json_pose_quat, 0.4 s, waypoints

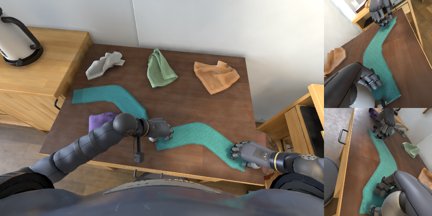R 223 -301 816, 2 1 -100, 60 80 2, 26, tips 15 26 125, 21 67 126, 4 67 125, -13 68 121, -28 70 110. L 309 3 816, 1 -2 -100, -27 96 -2, 26, tips 15 -26 124, 21 -67 125, 4 -67 125, -12 -68 121, -27 -69 110. Base. Head 0 62. Camera 113 0 1457, 47 0 -88, 0 -100 0
{"right": {"position": [0.223, -0.301, 0.816], "rotation": [0.005, 0.319, 0.948, 0.008], "gripper": 0.026, "thumb": [0.015, 0.026, 0.125], "index": [0.021, 0.067, 0.126], "middle": [0.004, 0.067, 0.125], "ring": [-0.013, 0.068, 0.121], "little": [-0.028, 0.070, 0.110]}, "left": {"position": [0.309, 0.003, 0.816], "rotation": [0.001, -0.135, 0.991, -0.010], "gripper": 0.026, "thumb": [0.015, -0.026, 0.124], "index": [0.021, -0.067, 0.125], "middle": [0.004, -0.067, 0.125], "ring": [-0.012, -0.068, 0.121], "little": [-0.027, -0.069, 0.110]}, "base": [0.000, 0.000, 0.000], "head": [0.000, 1.082]}

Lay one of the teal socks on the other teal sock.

{"right": {"position": [0.225, -0.297, 0.814], "gripper": 0.009, "thumb": [0.015, 0.035, 0.125], "index": [0.021, 0.056, 0.126], "middle": [0.004, 0.059, 0.125], "ring": [-0.013, 0.059, 0.121], "little": [-0.028, 0.060, 0.110]}, "left": {"position": [0.309, -0.001, 0.812], "rotation": [-0.001, -0.132, 0.991, -0.005], "gripper": 0.013, "thumb": [0.015, -0.032, 0.124], "index": [0.021, -0.058, 0.126], "middle": [0.004, -0.060, 0.125], "ring": [-0.012, -0.060, 0.121], "little": [-0.027, -0.060, 0.109]}}
